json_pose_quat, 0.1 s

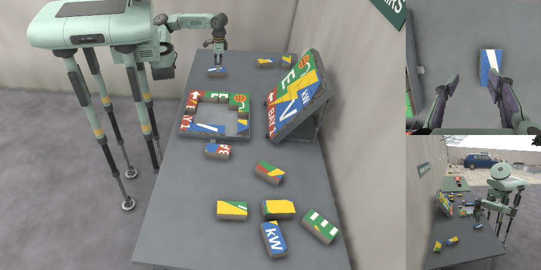R 531 147 94, 0 -1 -100, 17 99 -1, 61. Base. Camera 287 -1160 858, 8 70 -71, 99 -13 -2
{"arm": {"position": [0.531, 0.147, 0.094], "rotation": [0.001, 0.085, 0.996, -0.004], "gripper": 0.061}, "base": [0.000, 0.000, 0.000]}

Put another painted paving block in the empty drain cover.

{"arm": {"position": [0.532, 0.183, 0.091], "rotation": [0.001, 0.076, 0.997, 0.001]}}
